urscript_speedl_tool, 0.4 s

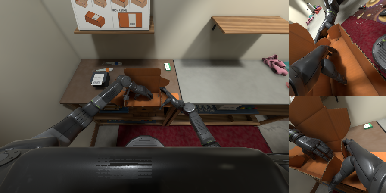R 95 621 358, -88 47 7, -1 -15 99, 96, tips 12 -35 108, 21 129 108, 4 129 109, -13 125 109, -29 121 89. L -17 638 365, 2 100 1, -100 2 0, 96, tips 13 13 123, 21 -106 124, 6 -117 124, -12 -107 121, -27 -103 103. Base. Head 0 58. Camera 1411, 0 86 52, 100 0 0

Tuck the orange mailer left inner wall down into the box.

speedl(in_tool([0.029, 0.010, -0.025, 0.21, 0.01, 0.37]), a=5) # right
rq_move(0) # right
set_thumb([0.000, 0.000, 0.000]) # right
set_index([0.000, -0.003, 0.003]) # right
set_middle([0.000, -0.004, -0.001]) # right
set_ring([0.000, 0.000, 0.000]) # right
set_little([0.000, 0.000, 0.000]) # right
speedl(in_tool([0.000, 0.000, 0.000, 0.00, 0.00, 0.00]), a=5) # left
rq_move(1) # left
set_thumb([0.005, -0.002, 0.000]) # left
set_index([0.000, 0.000, 0.000]) # left
set_middle([-0.004, 0.020, 0.003]) # left
set_ring([0.000, 0.000, 0.000]) # left
set_little([0.000, 0.000, 0.000]) # left
set_base([0.000, 0.000, 0.000])
set_head([0.00, 0.00])
